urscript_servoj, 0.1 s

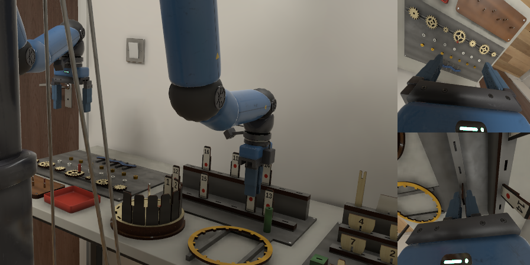R joints 12 8 80 0 -88 94, 474 -298 81, 0 0 -100, 96 -26 0, 16. L joints 9 23 84 0 -107 -9, 565 296 224, 0 0 -100, 0 100 0, 94. Torso joints 845. Base. Camera -555 -462 455, 93 29 -22, 31 -95 6
servoj([0.2052, 0.1361, 1.3944, -0.0021, -1.5294, 1.6332]) # right
rq_move(212) # right
servoj([0.1650, 0.4056, 1.4602, -0.0001, -1.8661, -0.1650]) # left
rq_move(0) # left
set_torso([0.845])
set_base([0.000, 0.000, 0.0000])

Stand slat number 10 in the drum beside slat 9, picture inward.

servoj([0.1997, 0.1383, 1.3904, -0.0022, -1.5279, 1.6387]) # right
rq_move(255) # right
set_base([0.000, 0.000, -0.0002])
